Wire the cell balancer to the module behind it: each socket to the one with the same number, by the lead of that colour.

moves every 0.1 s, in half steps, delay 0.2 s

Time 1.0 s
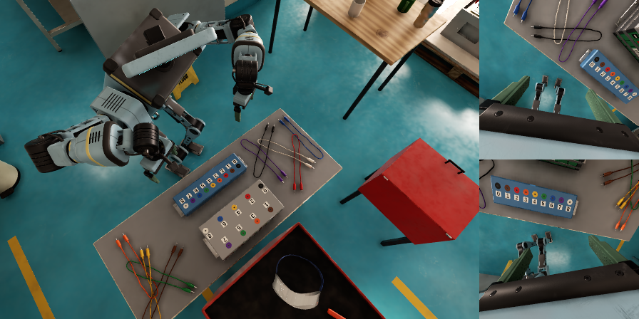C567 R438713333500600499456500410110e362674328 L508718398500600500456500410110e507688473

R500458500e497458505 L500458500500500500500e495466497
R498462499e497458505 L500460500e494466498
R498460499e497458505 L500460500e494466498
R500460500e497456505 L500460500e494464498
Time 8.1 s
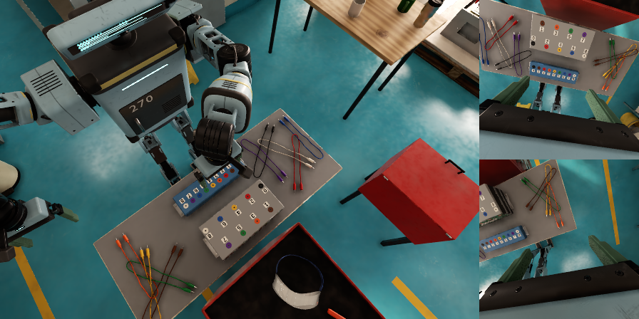C567 R379676271506599490415500447110e314627321 L489672312501600500423500437110e499643385

R475582480493500489500e457580496
R494588485493498489500e465592489
R518584491490494487500e476594485
R541586497490488487500e487596481
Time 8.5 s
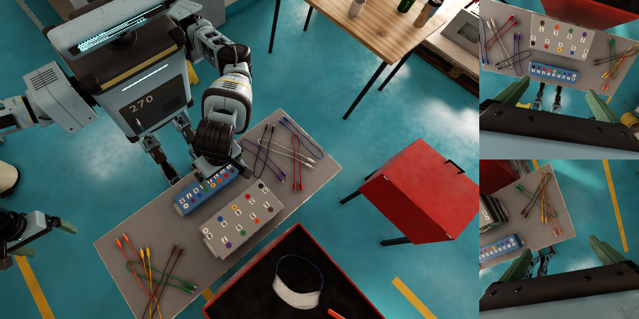C567 R372691266513598485414504450110e303643320 L489672312501600500423500437110e499643384

R563580505490482487500e503594474
R584572515490478484500e518588468
R602558521487476484500e528584469
R614546532486472483500e538578464
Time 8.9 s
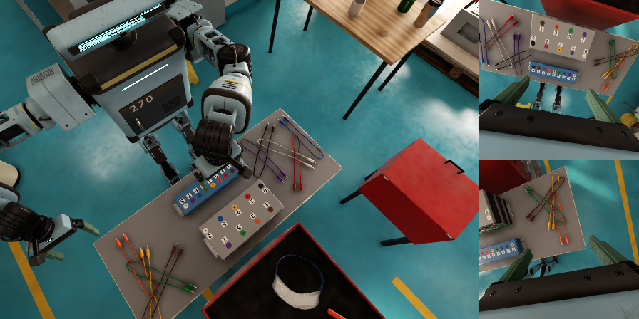C567 R382711265527594480420510440110e300664316 L489672312501600500423501437110e499643384

R623532539484470482500e546566463
R624510545481470482500e552552465
R620510555483468483500e559546463
R613498557483468483500e559534466
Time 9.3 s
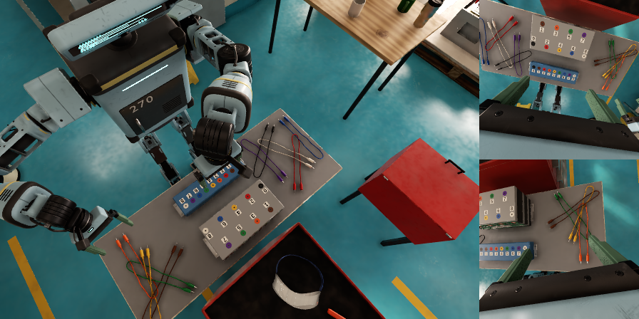C567 R407720272543587477436511424110e308681308 L489671312501600500423500437110e499642385

R602492558484470484500e558526470
R591484559483472486500e556518473
R575484557485476487500e549512478
R560486550488478490500e541506482
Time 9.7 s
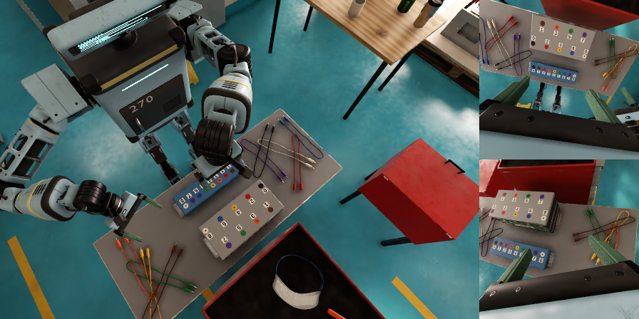C567 R428720283557579478454508411110e322689300 L489672312501600500423501437110e499643385

R549486541491482492500e534502484
R534490531492488494500e526502490
R520494519495492496500e515502494
R508496509
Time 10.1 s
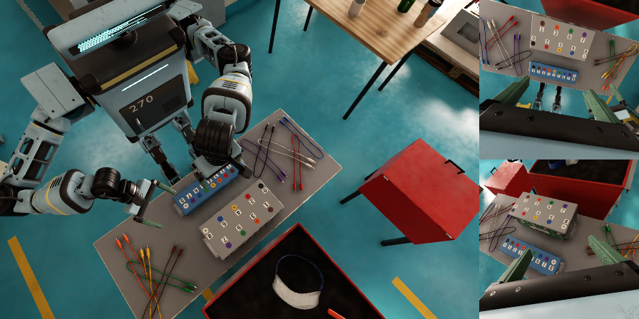C567 R443716295566572480471501404110e331691296 L489672312501600500423501437110e499643385

hold
hold
R500500500
hold
L503504503502496501500
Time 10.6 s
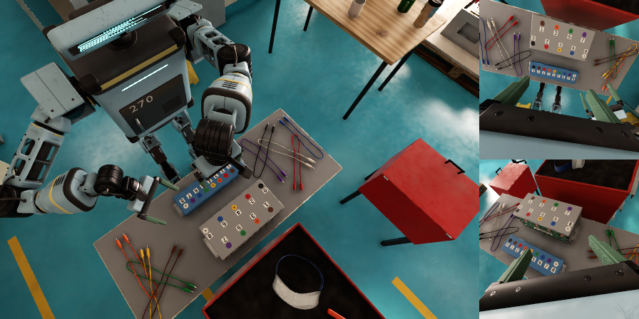C567 R445716297568571481473500404110e334691295 L489672312501600500423501437110e499643385

L508512506502488501496
L515524510502478504500
L521532515503472505496e531512515
L528542520506462508500
L531550523506454508496
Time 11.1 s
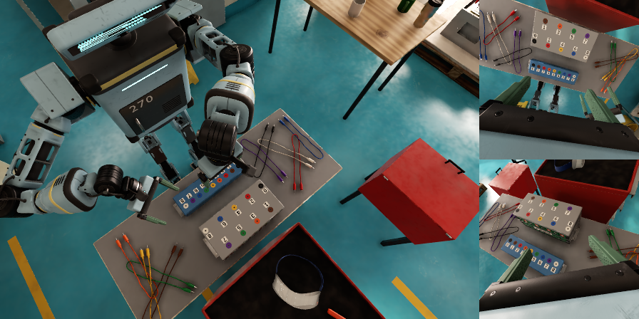C567 R445716297568571481473500404110e334691295 L490675313499600501429500430106e502644386

L534556525507450511500
L534558525505448512497
L536558525504448511500
L536558525504446511496
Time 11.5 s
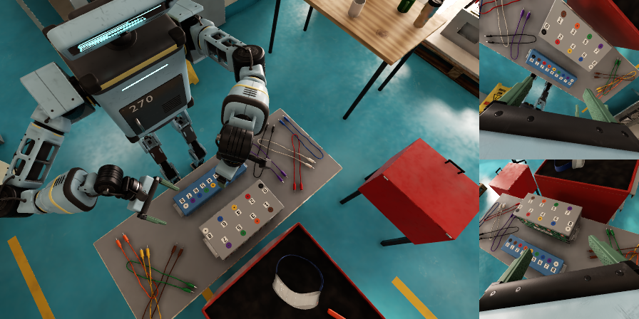C567 R445716297568571481473500404110e334691295 L497685318492600504455500411099e511650390

L536558525503446513500
L535560524500446513496
L536560522498446512500
L536558522498446512496
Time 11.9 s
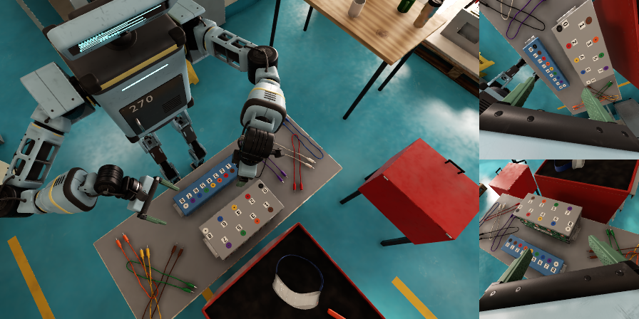C567 R445716297568571481473500404110e334691295 L504697323483599502489500401092e522658399

L536558522497446513500
L537558521495446512497e537530559
L540558520494446511500e533528561
L540556520494448511496
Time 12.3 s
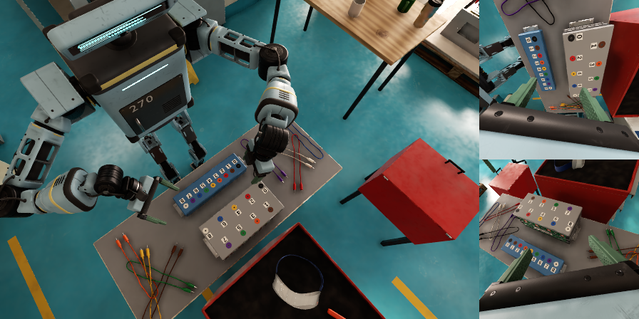C567 R445716297568571481473500404110e334691295 L513711328474596490534500406084e532667411

L540556520492448509500
L540560520491446508496
L540558520489446507500
L542556519489448507496
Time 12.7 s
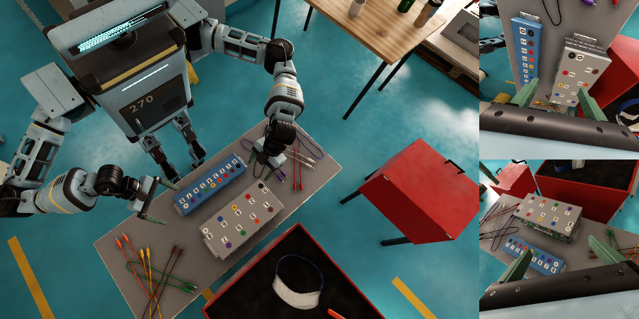C567 R445716297568571481473500404110e334691295 L520722332473594477565500424077e538673424

L543558520491446505500
L545558521489446504497
L545556521487446503500
L546558523487446503496
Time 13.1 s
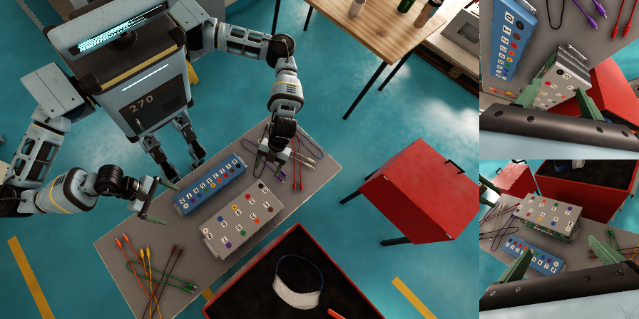C567 R445716297568571481473500404110e334691295 L530737337483590459592500461069e541680437

L546560523489446501500e500518534
L548558524487446500496
L548556524487446497500
L548558527487446497497
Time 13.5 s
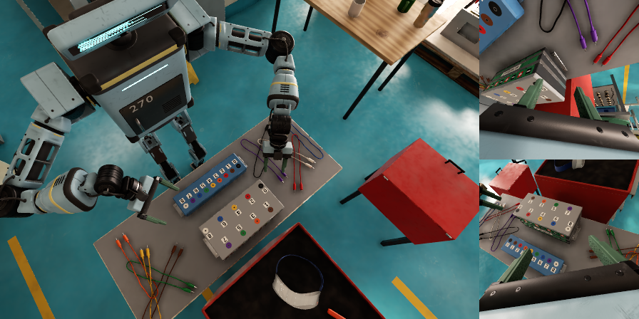C567 R445716297568571481473500404110e334691295 L541750342500585447600500501062e542685446

L546554525488446495500
L546552525489448494500
L542548522491454495500
L535542521492462494500
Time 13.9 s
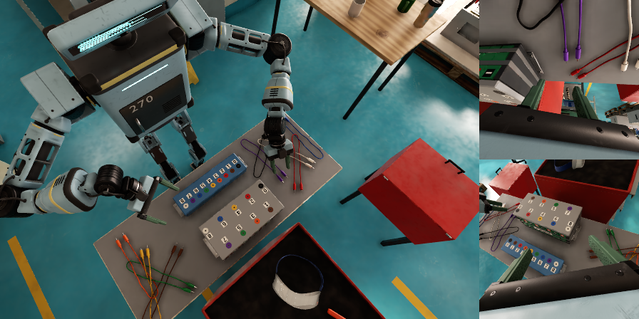C567 R445716297568571481473500404110e334691295 L551762347524580445592500540055e540693451

L523538513495474496500
L511540506498488499497e493520489
L504530501498496499500e495510491
L500516500
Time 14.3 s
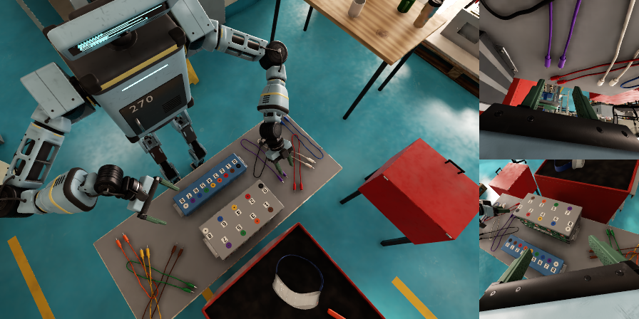C567 R445716297568571481473500404110e334691295 L558772351541576450577500564055e538701451

L500504500
hold
hold
hold
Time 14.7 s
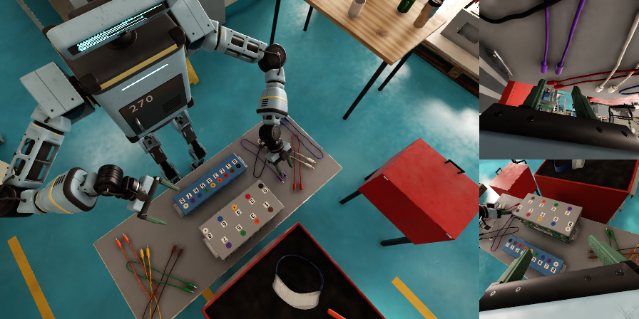C567 R445716297568571481473500404110e334691295 L558776351543575450576500565052e537703450

L493514499500502500472
R500500500500498497500 L488528498
R500500500 L490532500501502498500
R500500500500500500500 L496526499501502498500
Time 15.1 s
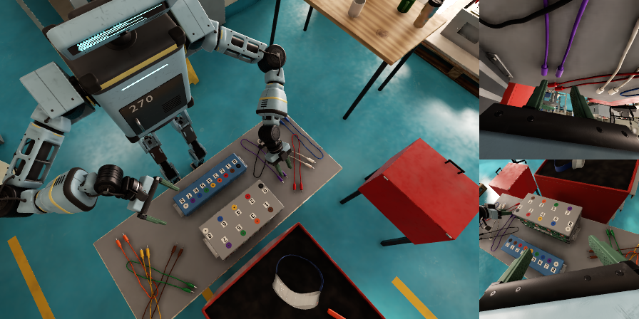C567 R445716297568571481473500404110e334691295 L557778351542575450577500564038e537703450

L498526499
R500500500 L500524500500500500476
hold
L500504500
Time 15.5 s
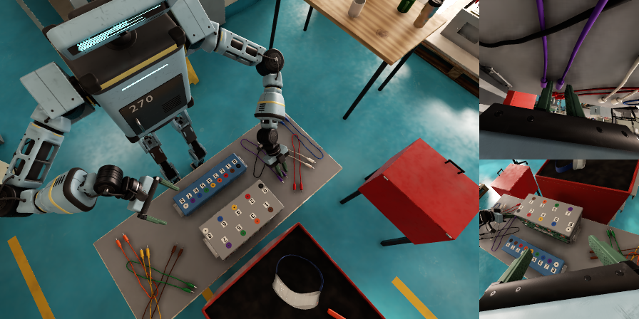C567 R445716297569570482474500403110e333691295 L557784351542575450577499564017e535707448

hold
R502502501 L500500500
R512502510 L500484500
R523502522500498500495 L500460500
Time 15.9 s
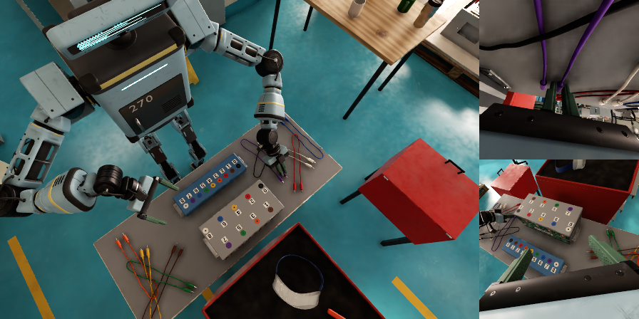C567 R445716297569570481474500403110e333691295 L557785351542575449577499564011e535708448

R533502530 L501432498e517462514
R537504533500498500496 L500414500e520452517
R542506540 L500400500502502501500e518448520
R547506544500498500496 L497392500503506503500e516446521
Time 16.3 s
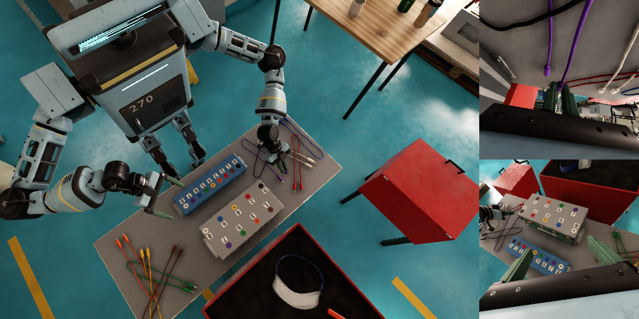C567 R451717302569571482475500403101e339694294 L556774351542575449577499564011e537703450

R551508548 L492396501508518506500e515440523
R553510549500498500495 L486414504512532510500e513442521
R555506550498496499500 L482426506515542510500
R553508549500496500496 L478442508520550511500
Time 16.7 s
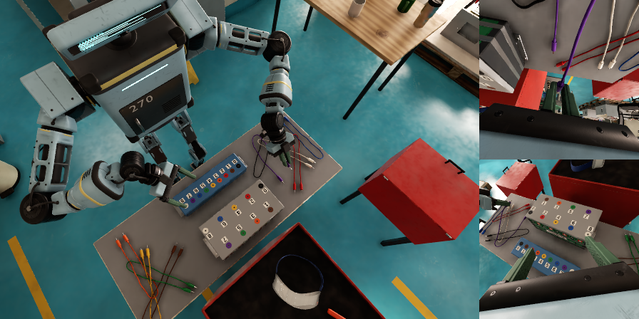C567 R460718310569571483476501403097e353698293 L555755352537578449581499559011e540692454

R552508550 L480446509521552509500
R552508550500498500496 L480448512522550508500
R553508549498496499500e571508514 L479450513523550503500
R553506549498496499496e570504516 L480448512523552501500
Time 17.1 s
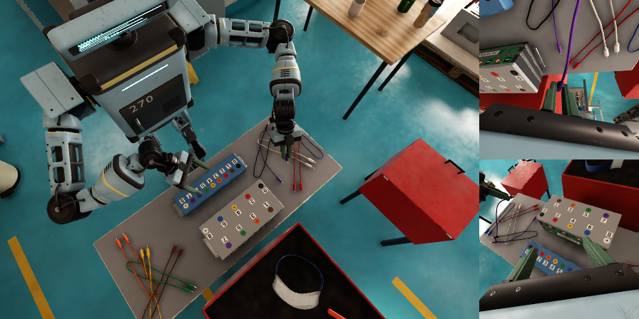C567 R473720322569571485478501402084e369703294 L551739354512587452597500523011e542681457

R553506549e569506520 L481446513523552501500
R553508549500498500496 L483446514524552499500
R552508550 L484446516522552495500
R552508550500496500496 L486448514521552494500
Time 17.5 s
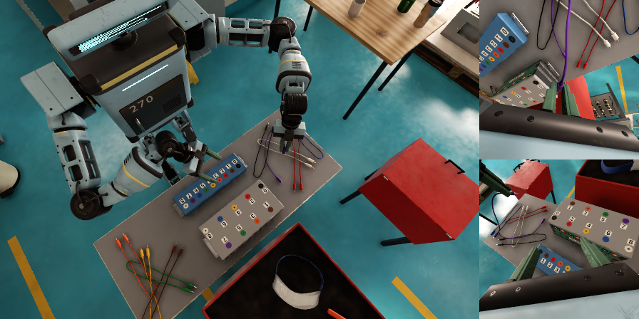C567 R483721332570570486480500402080e385705298 L547729356497593465599499489011e543676453

R551508548 L486448514522550492500
R551508548500498500496 L487446513522550489500
R553506549500498500500 L489444514519552487500
R551506548500496500496e553494536 L490446515517550486500e495462475
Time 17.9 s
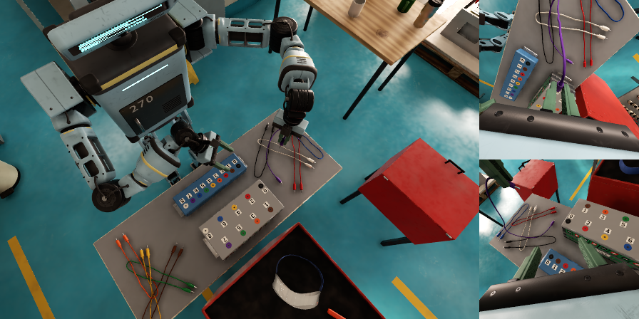C567 R495723342570571487482500402072e399706304 L544717360491598483588500452011e542670446

R550508549e549494535 L491446514516550484500
R547506547e546496538 L491444511514550483500
R542508540500498500500e539498535 L493448512514550480500
R537504533500496500496 L492444509511550480500
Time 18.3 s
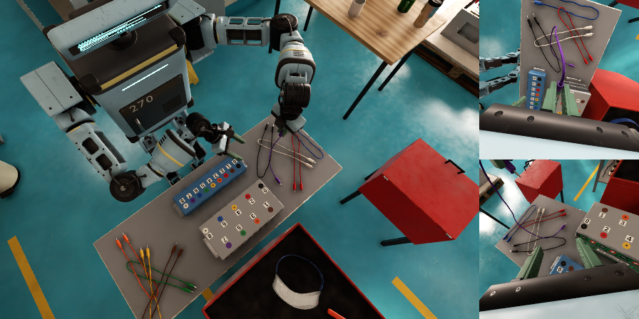C567 R506725353570571489484500401064e411706313 L542705363499600498563500422011e541662440

R528504526 L494444508509550479500e490452500
R521502522 L494444508507552479500e489446507
R511502515 L494442508505550478500e487446515
L492442506502550478500e489456520
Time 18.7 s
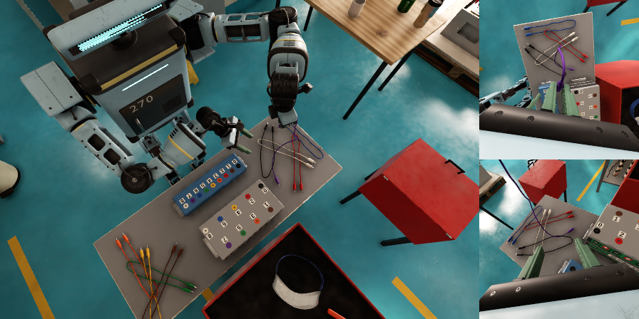C567 R515726361570571490486500401060e418705319 L540691365517598504525500403011e539654438

R502498501 L492442504498550477500e491468524
L492446504498550477500
L493440502495550478500
R500504500500500500500 L493446502494550479500
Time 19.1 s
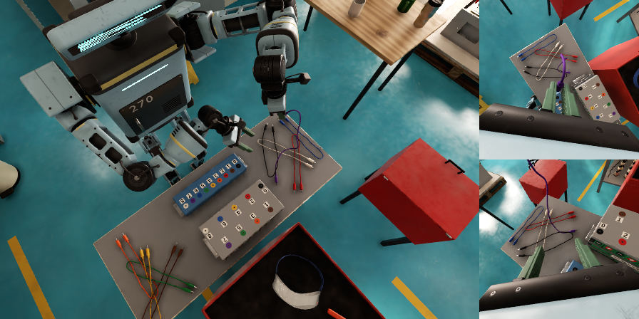C567 R516726362570571490486500401060e420705321 L539681366531595497491500400011e537644442

L490444502492550481500
L489442501490550481500
L489442501487550481500
L487440500486550483500
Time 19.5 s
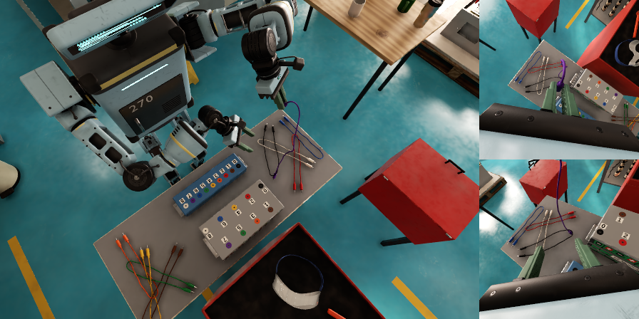C567 R516726362570571490486500401060e420705321 L536666367542587476450500413011e537642449

L486440501484550484500
L484436500483550486500e499508548
L487422500485542487500e495496535
L489404501486534491500e493486512
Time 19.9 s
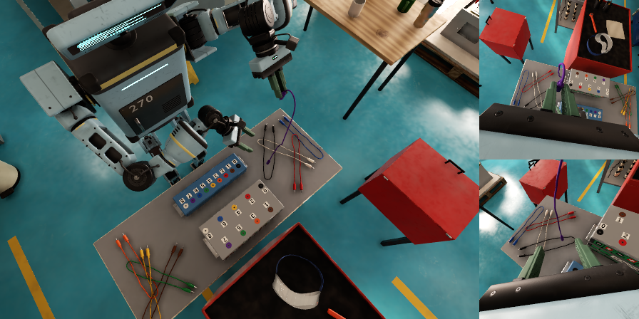C567 R516726362570571490486500401060e420705321 L533653367539578450421500438011e537643459

L491392498491522495500e488468493
L496390499496512499500
L498394499498504499500
L498400499
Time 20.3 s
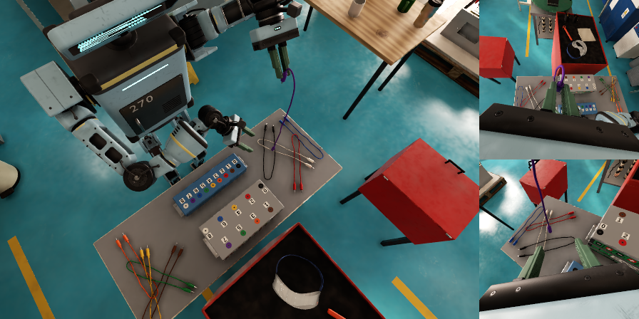C567 R516726362570571490486500401060e420705321 L531632367530571437410500457011e535639463

L498424499
L500446500
L502474501
R500500500 L502492501
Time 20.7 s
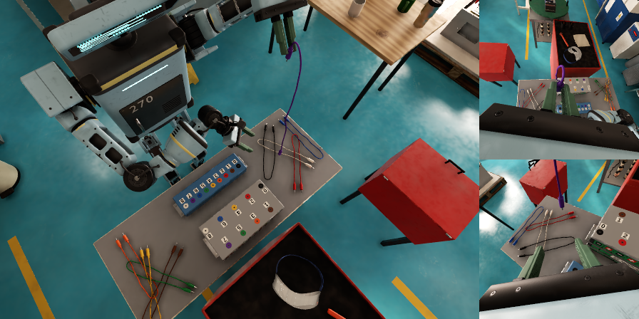C567 R516726362570571490486500401060e420705321 L531614367530571436409500458011e530629455

hold
hold
hold
hold
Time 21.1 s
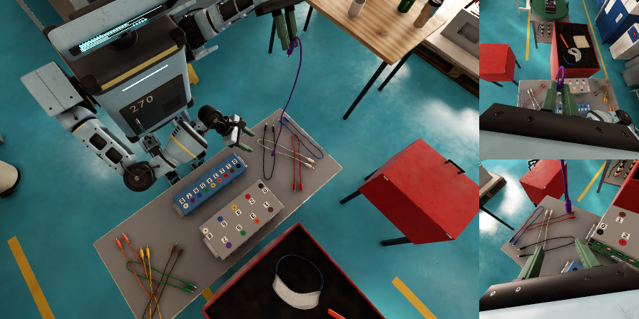C567 R516726362570571490486500401060e420705321 L531611367530571436409500458011e529628454

hold
hold
hold
hold
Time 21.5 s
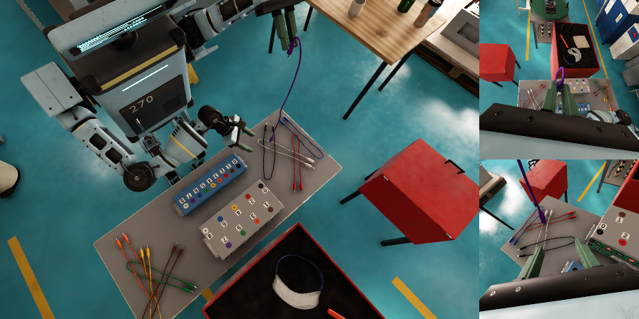C567 R516726362570571490486500401060e420705321 L531611367530571436409500458011e529628454

hold
hold
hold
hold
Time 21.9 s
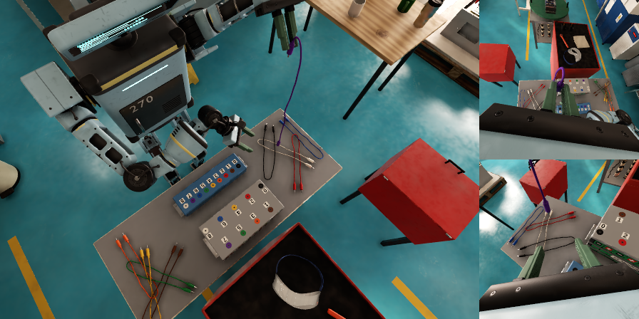C567 R516726362570571490486500401060e420705321 L531611367530571436409500458011e529628454

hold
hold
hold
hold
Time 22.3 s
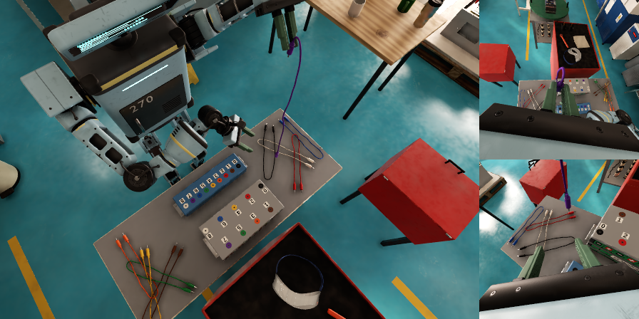C567 R516726362570571490486500401060e420705321 L531611367530571436409500458011e529628454

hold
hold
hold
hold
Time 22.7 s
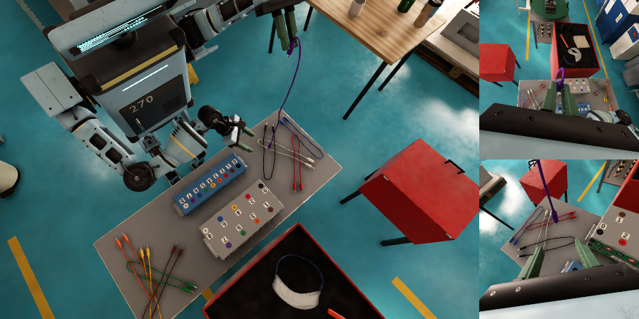C567 R516726362570571490486500401060e420705321 L531611367530571436409500458011e529628454

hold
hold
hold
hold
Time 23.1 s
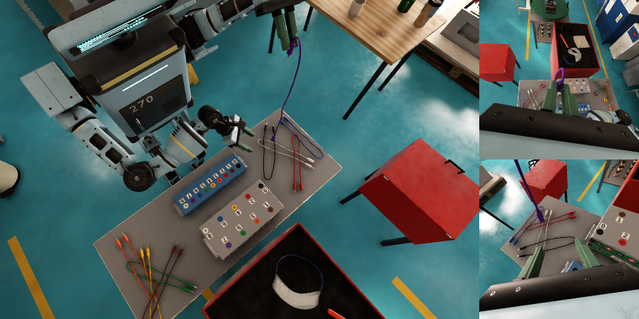C567 R516726362570571490486500401060e420705321 L531611367530571436409500458011e529628454

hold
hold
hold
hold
